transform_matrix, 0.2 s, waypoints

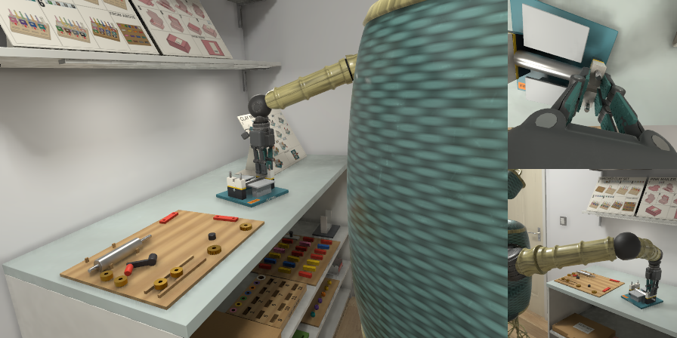R 843 -321 87, 0 0 -100, 9 -100 0, 19. Base. Camera -102 480 395, 76 -60 -24, -63 -77 -7
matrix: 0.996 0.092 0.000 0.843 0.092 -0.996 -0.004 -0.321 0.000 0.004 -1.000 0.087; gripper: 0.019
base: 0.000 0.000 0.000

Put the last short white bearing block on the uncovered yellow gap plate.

matrix: 0.996 0.084 0.001 0.843 0.084 -0.996 -0.004 -0.320 0.000 0.005 -1.000 0.087; gripper: 0.030
